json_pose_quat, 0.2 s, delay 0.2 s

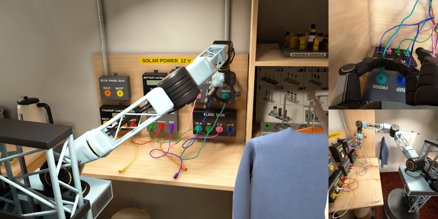R 765 -450 289, 21 -2 -98, -17 98 -6, 0, tips 0 -13 159, 30 94 176, 0 7 161, -30 95 176. Base. Camera -755 -720 836, 87 34 -35, 35 -94 -5
{"arm": {"position": [0.765, -0.450, 0.289], "rotation": [0.102, -0.087, 0.991, -0.019], "gripper": 0.000, "thumb": [0.000, -0.013, 0.159], "index": [0.030, 0.094, 0.176], "middle": [0.000, 0.007, 0.161], "ring": [-0.030, 0.095, 0.176]}, "base": [0.000, 0.000, 0.000]}

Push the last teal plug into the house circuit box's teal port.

{"arm": {"position": [0.769, -0.449, 0.283], "rotation": [0.102, -0.087, 0.991, -0.023], "thumb": [0.000, 0.001, 0.150], "index": [0.030, 0.088, 0.179], "middle": [0.000, -0.015, 0.146], "ring": [-0.030, 0.088, 0.179]}}
